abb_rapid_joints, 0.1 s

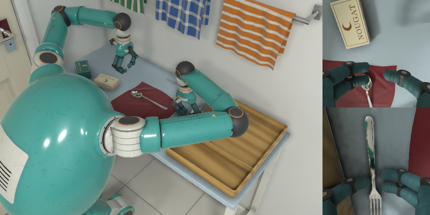R joints 108 64 -68 117 -95 92 164, 481 -141 10, 8 -5 -100, -7 100 -5, 17, tips 0 -18 129, 12 16 131, -12 16 131. L joints 111 78 -59 124 -78 96 77, 436 193 92, 0 -1 -100, 100 7 0, 21, tips 0 20 130, 12 -18 130, -12 -18 130. Torso joints 306. Base. Camera -295 -759 966, 52 52 -68, 71 -70 1
T_ROB_R: MoveAbsJ [107.6,63.6,-68.5,117.1,-95.3,91.9,164.0], vmax, fine, tool0;
T_ROB_R: g_MoveTo 16.7;
T_ROB_R: Set_thumb [0.0,-17.8,129.4];
T_ROB_R: Set_index [11.5,16.0,130.7];
T_ROB_R: Set_middle [-11.5,16.0,130.7];
T_ROB_L: MoveAbsJ [110.5,77.7,-59.4,123.5,-78.0,96.3,77.3], vmax, fine, tool0;
T_ROB_L: g_MoveTo 21.2;
T_ROB_L: Set_thumb [0.0,20.1,129.7];
T_ROB_L: Set_index [11.5,-18.2,130.3];
T_ROB_L: Set_middle [-11.5,-18.3,130.4];
Set_torso [306.4];
Set_base [0.0,0.0,0.0];

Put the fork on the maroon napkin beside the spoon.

T_ROB_R: MoveAbsJ [107.2,63.9,-68.3,117.2,-95.2,91.3,163.8], vmax, fine, tool0;
T_ROB_R: Set_thumb [0.0,-18.1,129.6];
T_ROB_R: Set_index [11.5,16.4,131.0];
T_ROB_R: Set_middle [-11.5,16.4,131.0];
T_ROB_L: g_MoveTo 21.3;
T_ROB_L: Set_thumb [0.0,20.9,129.4];
T_ROB_L: Set_index [11.5,-18.1,130.2];
T_ROB_L: Set_middle [-11.5,-18.6,130.3];
